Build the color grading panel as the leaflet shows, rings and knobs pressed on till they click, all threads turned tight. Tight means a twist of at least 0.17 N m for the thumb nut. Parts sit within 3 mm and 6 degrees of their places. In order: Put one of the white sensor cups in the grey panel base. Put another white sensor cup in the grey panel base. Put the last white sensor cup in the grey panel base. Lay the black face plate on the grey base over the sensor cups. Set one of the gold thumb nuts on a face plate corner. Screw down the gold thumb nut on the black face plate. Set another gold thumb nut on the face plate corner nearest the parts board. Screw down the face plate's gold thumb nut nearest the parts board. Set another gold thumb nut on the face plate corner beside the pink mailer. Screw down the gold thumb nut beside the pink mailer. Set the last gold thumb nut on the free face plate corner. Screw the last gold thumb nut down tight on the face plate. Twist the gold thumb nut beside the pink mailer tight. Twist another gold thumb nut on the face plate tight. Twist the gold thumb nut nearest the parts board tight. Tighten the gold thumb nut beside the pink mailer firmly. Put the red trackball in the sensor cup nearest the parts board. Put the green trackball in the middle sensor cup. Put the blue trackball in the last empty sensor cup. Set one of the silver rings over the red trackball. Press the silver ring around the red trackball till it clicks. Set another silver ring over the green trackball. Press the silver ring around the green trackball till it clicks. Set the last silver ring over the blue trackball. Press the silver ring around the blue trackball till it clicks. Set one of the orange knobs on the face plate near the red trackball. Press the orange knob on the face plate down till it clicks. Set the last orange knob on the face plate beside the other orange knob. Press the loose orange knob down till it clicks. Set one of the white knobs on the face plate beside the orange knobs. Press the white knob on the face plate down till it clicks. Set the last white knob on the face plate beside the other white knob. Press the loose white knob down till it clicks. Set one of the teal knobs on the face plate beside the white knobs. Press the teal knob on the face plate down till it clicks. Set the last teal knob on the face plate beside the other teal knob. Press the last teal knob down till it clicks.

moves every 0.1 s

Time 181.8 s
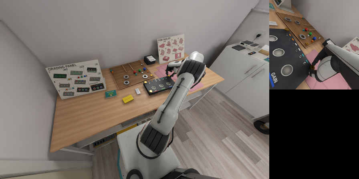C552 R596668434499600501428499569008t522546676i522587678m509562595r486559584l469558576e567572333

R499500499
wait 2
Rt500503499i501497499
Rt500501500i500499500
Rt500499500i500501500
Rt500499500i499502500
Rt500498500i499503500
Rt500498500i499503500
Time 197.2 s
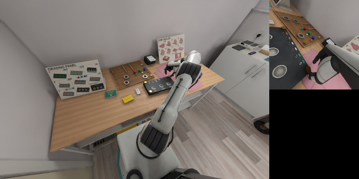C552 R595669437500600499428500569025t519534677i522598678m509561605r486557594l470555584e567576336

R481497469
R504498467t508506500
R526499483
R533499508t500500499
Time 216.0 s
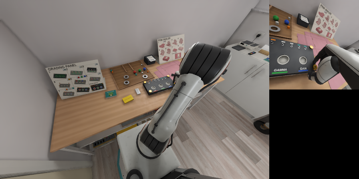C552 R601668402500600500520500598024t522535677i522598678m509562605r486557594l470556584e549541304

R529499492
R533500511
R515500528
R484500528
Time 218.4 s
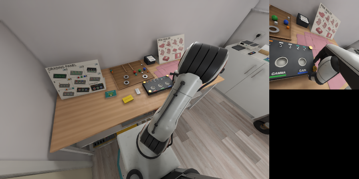C552 R599668403501600500521500598025t522536676i521601679m509562605r486557594l470556584e549541305

R534499484
R533501509i500495499
R514500529i500498500
R484500528i500500501
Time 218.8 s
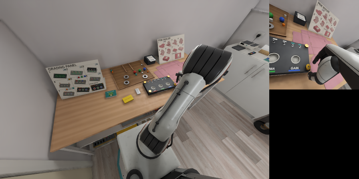C552 R610669406499600500520500598022t521536676i522597678m509562605r486557594l470556584e554545308

R463499513
R464498489t506503500
R483498471t505503500i500500499
R510499470t501501500i502491498
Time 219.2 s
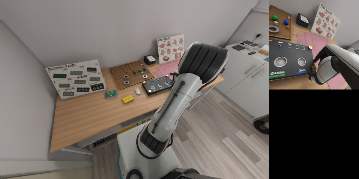C552 R600668403501600500521500598026t522535677i521603679m509562605r486557594l470556584e549541304

R533499485i501492498
R533500510t499500500i500493499
R513500529i499498500
R483500527i499501500
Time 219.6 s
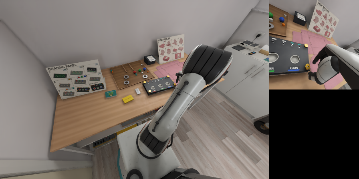C552 R610669406499600500520500598022t522536677i522596678m509562605r486557594l470556584e554545308

R463499514i500502500
R464498489
R482498471t507503500
R513499471t501501500
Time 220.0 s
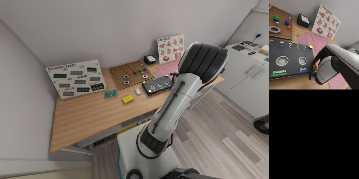C552 R600668403501600500520500598024t522535677i522599678m509562605r486557594l470556584e549541305

R533499485i499499500
R520500503t499500500i499496500
R495500516
R487500514
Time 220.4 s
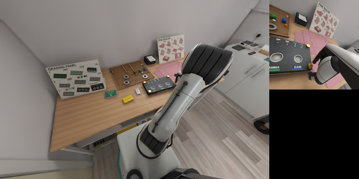C552 R606668403499600500520500598023t521536677i521598678m509562605r486557594l470556584e552543306

Ri500499500
R499498500
hold
hold
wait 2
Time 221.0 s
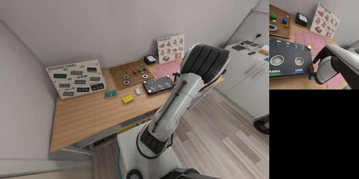C552 R605668405500600500520500598023t521536677i522598678m509562605r486557594l470556584e551543306

hold
hold
R485499490
R477499481
R499499481
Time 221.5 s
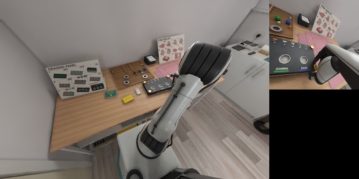C552 R599668400500600500520500598023t522536677i522598678m509562605r486557594l470556584e549540303

R529499491
R533500511
R515500528
R484500528
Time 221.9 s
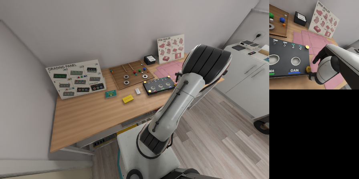C552 R609669406500600499520501598027t519532677i522598678m509562605r486557594l470556584e553544307

R463499513
R465498489
R485499470t503502500
R515499471t501500500
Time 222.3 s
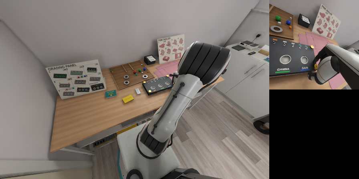C552 R599668400501600500520500598024t522535677i522600679m509562605r486557594l470556584e548540304

R535500486
R534500510t499500500
R514500528
R484500528
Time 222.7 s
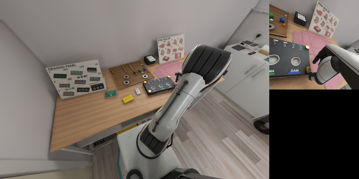C552 R609669406500600499520501598028t519531677i522598678m509562605r486557594l470556584e554544307

R463499513
R465498490t505505500
R484498470
R514499470
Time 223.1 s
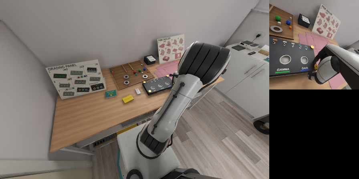C552 R599668400501600500520500598024t522536677i522600679m509562605r486557594l470556584e548540304

R535500486
R534500510
R514500528t499499500
R484500528
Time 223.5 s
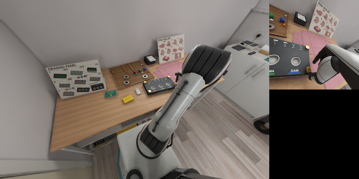C552 R609669406500600499520501598028t519531677i522598678m509562605r486557594l470556584e553544307

R463499513
R465498490t505505499
R484499470
R514499471t501501500
